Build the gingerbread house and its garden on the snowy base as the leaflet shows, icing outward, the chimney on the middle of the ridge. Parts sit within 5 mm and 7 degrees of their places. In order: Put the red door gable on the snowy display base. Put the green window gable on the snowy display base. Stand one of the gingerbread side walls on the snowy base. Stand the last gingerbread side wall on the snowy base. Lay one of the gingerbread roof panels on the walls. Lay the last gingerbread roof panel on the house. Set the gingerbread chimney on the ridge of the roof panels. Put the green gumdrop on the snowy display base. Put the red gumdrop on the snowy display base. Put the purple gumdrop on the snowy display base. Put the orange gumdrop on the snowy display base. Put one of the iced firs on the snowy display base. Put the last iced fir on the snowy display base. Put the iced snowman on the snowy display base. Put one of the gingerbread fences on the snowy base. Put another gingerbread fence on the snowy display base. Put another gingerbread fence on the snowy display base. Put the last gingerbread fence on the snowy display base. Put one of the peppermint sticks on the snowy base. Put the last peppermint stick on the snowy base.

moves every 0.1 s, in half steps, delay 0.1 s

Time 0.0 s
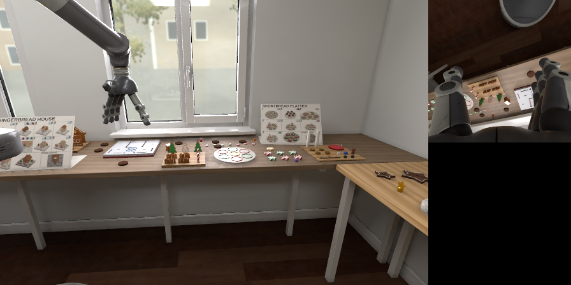C519 R408549468500600500405500532152t500408676i530590678m500590678r470590678e343427416

hold
R500504500
R500516500e500516500
R500532500e497534499
R500544500e500544500
R500550500e503544501
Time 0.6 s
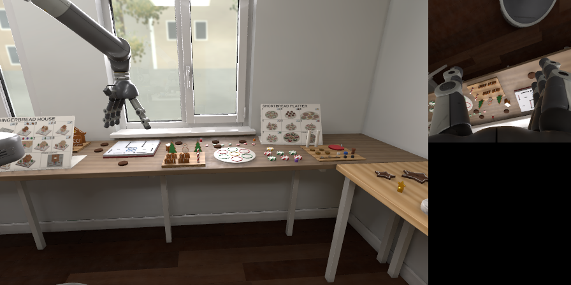C519 R409555468500600500405500532152t500408676i530590678m500590678r470590678e343434416

R500552500e505544503
R500544500e500542500
R500538500e497540499
R500540500e500540500
R500542500e500540500
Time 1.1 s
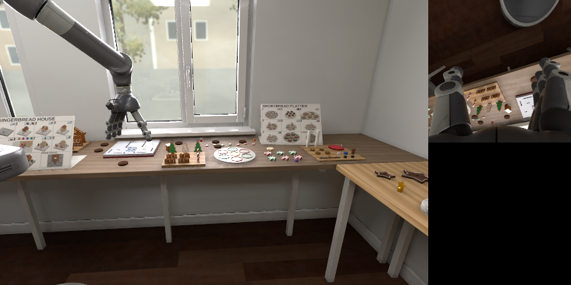C519 R408567468500600500405500532152t500408676i530590678m500590678r470590678e343443416

R500538500e499540498
R500528500e495538497
R499516498e492526496
hold
R500500500
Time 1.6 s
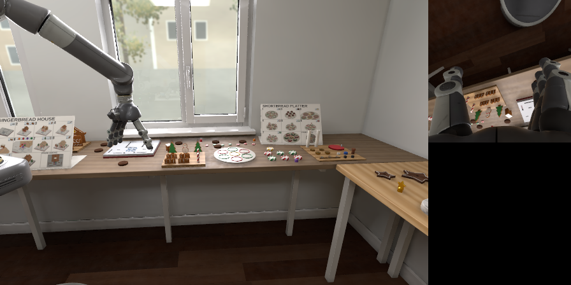C519 R408575468500600500405500532152t500408676i530590678m500590678r470590678e342453416

hold
hold
hold
B496500506
B486500521
R497498499 B476499538
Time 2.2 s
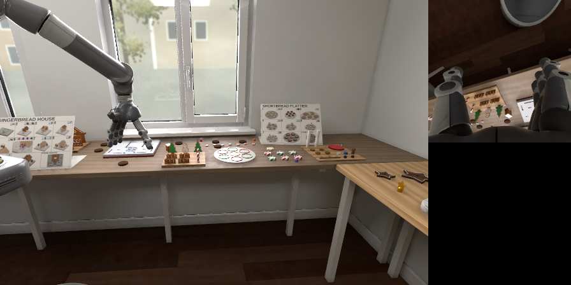C519 R408575468500600500405500531152t500408676i530590678m500590678r470590678e342453415

B470499548
R498500500 B470499546
B477499536
B488500519
B504500511
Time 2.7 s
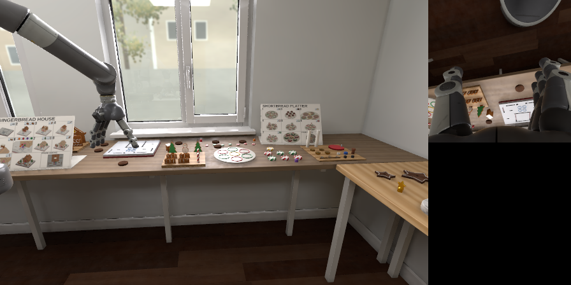C519 R389575468500600500401500516152t500408676i530590678m500590678r470590678e333453406

R502502502 B521500519
B536501535
B546502547
R496500504 B550502551
B549502549
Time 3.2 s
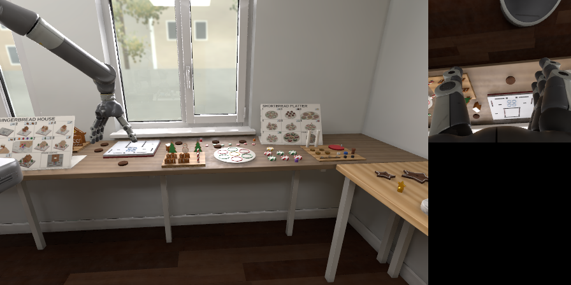C519 R378575494500600500400500504152t500408676i530590678m500590678r470590678e329453429

B541502542
B529501529
R502498494 B514500511
B507500494
B513500478
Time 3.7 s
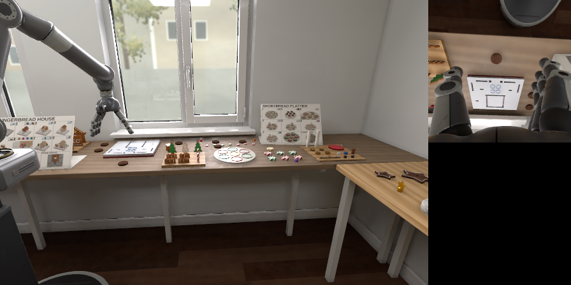C519 R365575518500600499400500493152t500408676i530590678m500590678r470590678e325453445

R502500502 B524499462
R502504506 B532499448
B538498439
B541497433
R502500502 B541497434
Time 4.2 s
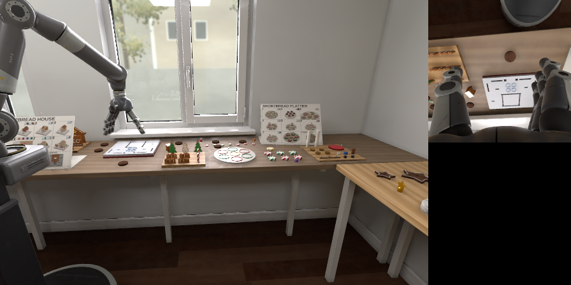C519 R386575521500600500401500511152t500408676i530590678m500590678r470590678e334453458

B538498441
B533498450
B525499461
B515499477
R498498499 B506500491
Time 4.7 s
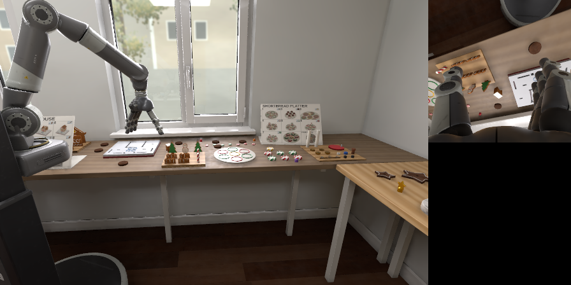C519 R408575521500600500404500529152t500408676i530590678m500590678r470590678e343453468

R496498499
hold
hold
hold
hold
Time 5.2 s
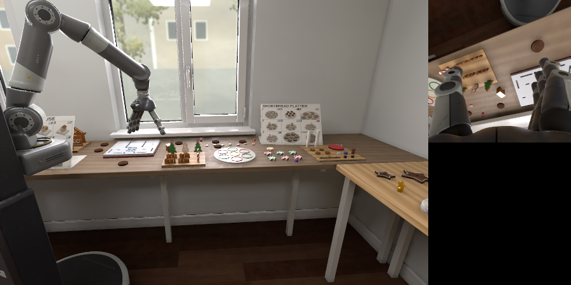C519 R409575521500600500405500531152t500408676i530590678m500590678r470590678e344453469

R489498512500504500500t500506500i500494500m500494500r500494500
R479496525500508500500t500512500i500488500m500488500r500488500
R459494544500512500500t500511500i500489500m500489500r500489500
R442492558501516502500t500509499i500490499m500490499r500490499
R430494566501520502500t500507499i500490499m500490499r500490499
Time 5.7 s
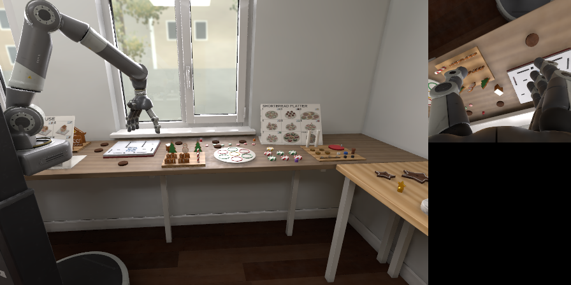C519 R401574530499600500408499540133t500420676i530576678m500576678r470576678e341453470

R425494569500520500500t500506500i500489500m500489500r500489500
R421496569501520502500t500507500i500488500m500488500r500488500
R420496565501520502500t500507500i500488500m500488500r500488500
R418496561501518502500t500508499i500488500m500488500r500488500
R415496558503518501500t500509499i500488500m500488500r500488500
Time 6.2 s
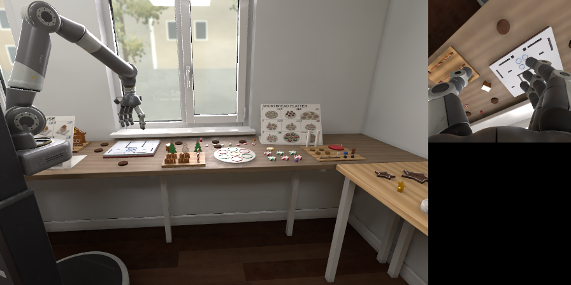C519 R379572549499600500418499557104t500430676i530558678m500558678r470558678e336453475

R413498556503518501500t500509500i500488500m500488500r500488500
R412496554503518501500t500510500i500488500m500488500r500488500
R412496553501516502500t500511500i500488500m500488500r500488500
R411496551501516502500t500511500i500488500m500488500r500488500
R409496551503516501500t500511500i500488500m500488500r500488500
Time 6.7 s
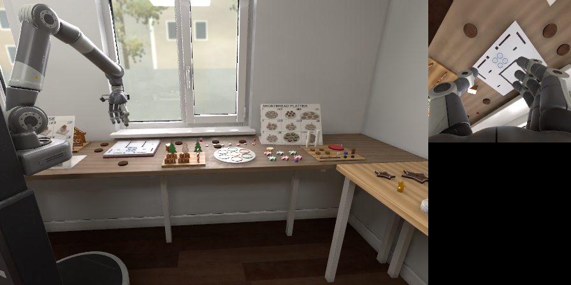C519 R354571564499600501429498571072t500445676i530539678m500539678r470539678e331453480

R409496549503516501500t500512500i500488500m500488500r500488500
R409496545501516502500t500512500i500488500m500488500r500488500
R407494545501516502500t500512500i500495500m500495500r500495500
R405494546503516501500t500512500i500495500m500495500r500495500
R407494544503516501500t500512500i500496500m500496500r500496500
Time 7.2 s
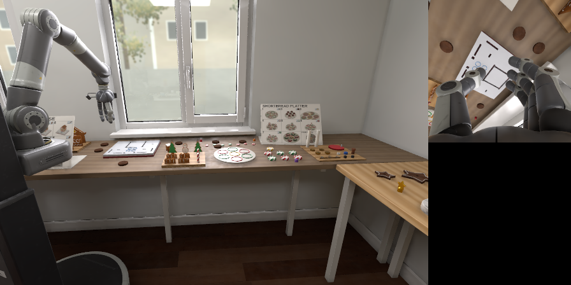C519 R330570576498600502440497580043t500460676i530526678m500526678r470526678e327455486

R406494542503516501500t500513500
R406494542503518501500t500503499
R406494540501518502500t500511496i500493498m500493498r500493498
R406496540501516502500t500502500i500499500m500499500r500499500
R406496540503516501500t500511498i500496499m500496499r500496499
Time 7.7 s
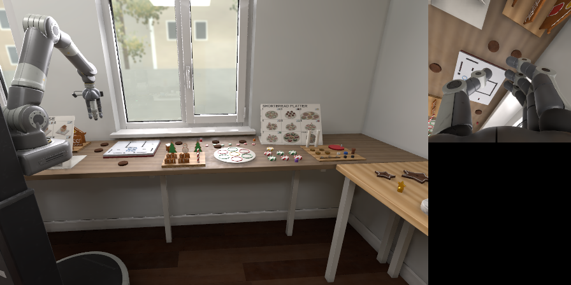C519 R301568588498600503456496590022t500474674i530519677m500519677r470519677e319460497

R403496538503518501500t500499502i500503501m500503501r500503501
R402496537503518501500t500500502
R403500538503518501500t500498502
R405502538502520499500t500499500
R405504538502520499500
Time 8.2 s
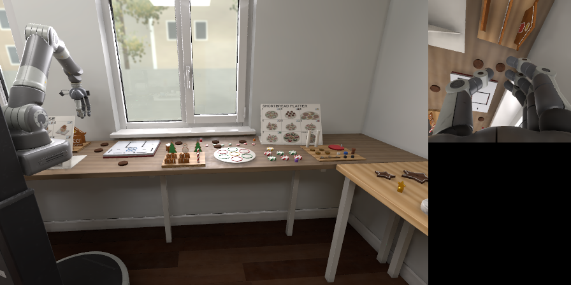C519 R277568598499600504471495596023t500475676i530522678m500522678r470522678e310465506

R407510537503520501500
R413520535503522501500
R428530531503520501500
R449536524503514501500
R474530512503508501500
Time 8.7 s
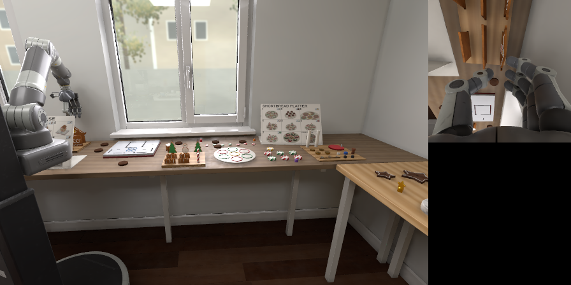C519 R252574608500600505492495600024t500475676i530522678m500522678r470522678e295479519

R491522505503504501500
R498512501
hold
hold
hold
hold
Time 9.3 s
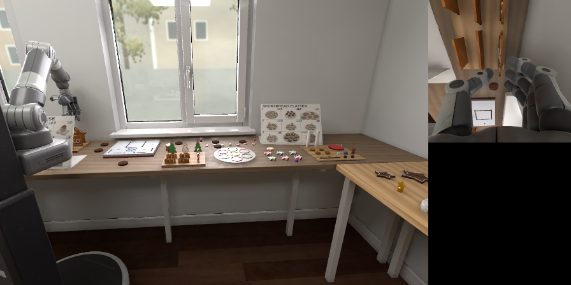C519 R251578609500600506494494600024t500475676i530522678m500522678r470522678e294480520

R499508503
R495518506
R493532511
R493542511500498500500
R496546508t500503499i500498499m500498499r500498499
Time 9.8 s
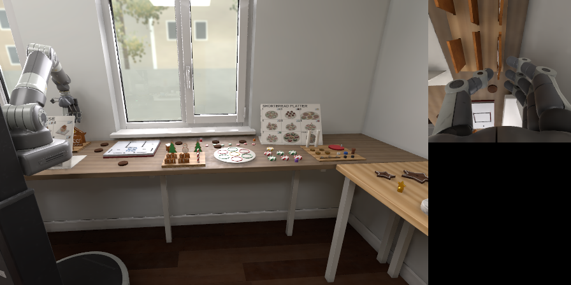C519 R250584610500600506493494600024t500475676i530522678m500522678r470522678e292484523

R499544503t500502500i500499500m500499500r500499500
R500542500t500504499i500498499m500498499r500498499
R500542500t500508498i500495499m500495499r500495499
R500534500t500499500i500501500m500501500r500501500
R500520500t500498501i500502501m500502501r500502501
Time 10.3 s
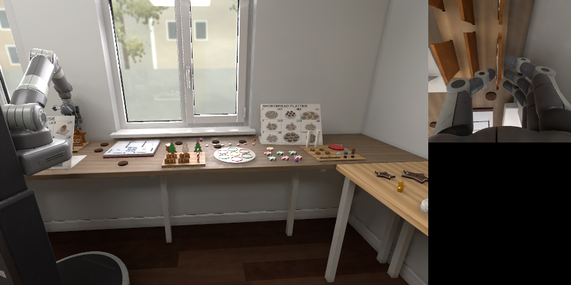C519 R249595611500600506493494600015t500480674i530519677m500519677r470519677e292488525

R500508500i500502501
hold
hold
Rt500504500i500495500m500495500r500495500
hold
Rt500504500i500495500m500495500r500495500
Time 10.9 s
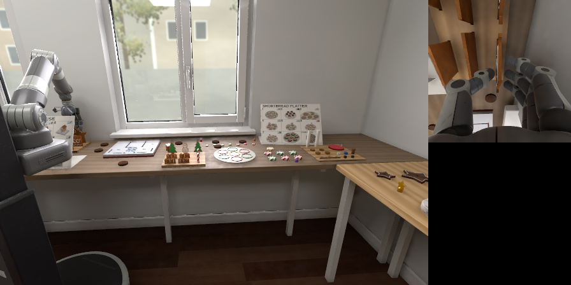C519 R249597611499600506493494600019t500478676i530520678m500520678r470520678e291489526

Rt500504500i500495500m500495500r500495500
Rt500504500i500495500m500495500r500495500
Rt500504500i500495500m500495500r500495500
Rt500504501i500495500m500495500r500495500
Rt500499500i500498500m500494500r500494500
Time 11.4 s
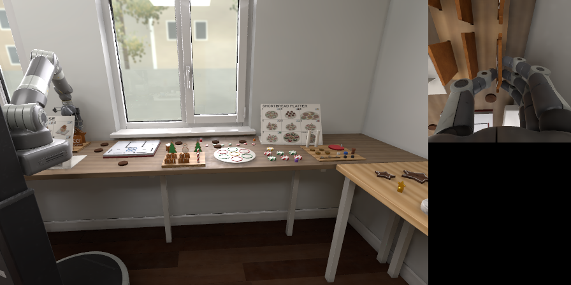C519 R249597611499600506493494600005t500484676i530512678m500512678r470512678e291489526

Rt500504498i500498499m500498499r500498499
Rt500511494i500495497m500496497r500495497
Rt500519491i500491496m500493496r500493496
Rt500519491i500491496m500492496r500492496
hold
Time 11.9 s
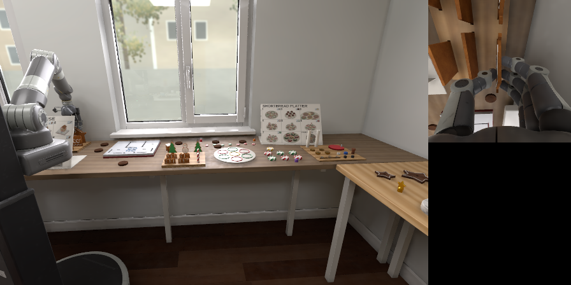C519 R249597611499600506493494600002t500485675i530510678m500510678r470510678e291489526

Rt500517492m500491496r500491496
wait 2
R502492499
R502482499
R504464499
R510448497
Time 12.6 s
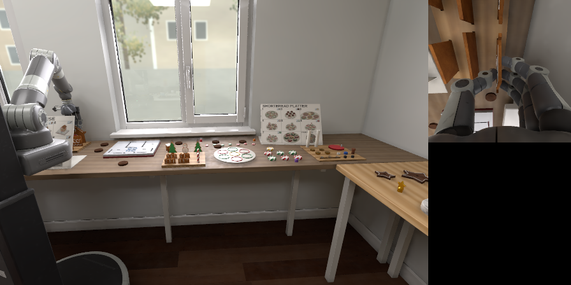C519 R250593611499600506493494600001t500486675i530510678m500510678r470510678e292487525

R527438494496500499500
R548436492494500500500
R568442489492500500500
R583450485492500500500
R589460483492500500500
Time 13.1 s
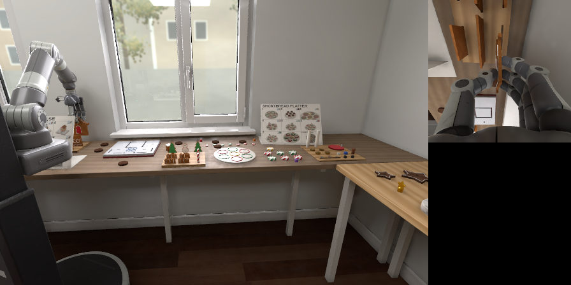C519 R262578609499600502492498600001t500486675i530510678m500510678r470510678e298480521

R593468484492500500500
R595474483491500499500
R597478482491500499500
R597482481492500500500
R597486481492500500500
